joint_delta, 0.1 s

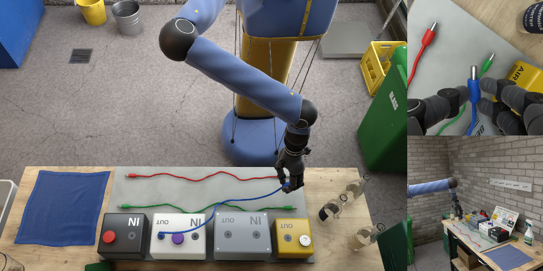R joints 100 26 -115 100 -64 -8 136, 834 -86 154, 25 1 -97, 87 44 23, 8, tips 0 -18 176, 15 14 178, -15 12 178. Torso joints 872. Base. Camera 1317 -385 1283, -53 -1 -85, 2 100 -2

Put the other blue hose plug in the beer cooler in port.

R518516488512515471413492t500524489i500482492m500481491
